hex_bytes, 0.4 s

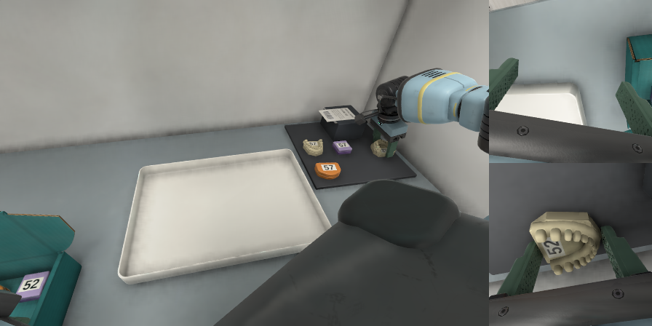R 474 487 595, 26 96 3, -13 1 99, 67. L -269 381 56, 19 97 16, -96 15 25, 110. Base. Head -37 44. Camera 1366, 0 69 73, 100 0 0

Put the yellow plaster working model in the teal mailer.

7ED7FE7BF80080080070B8298337D58107F381C000800800800800800
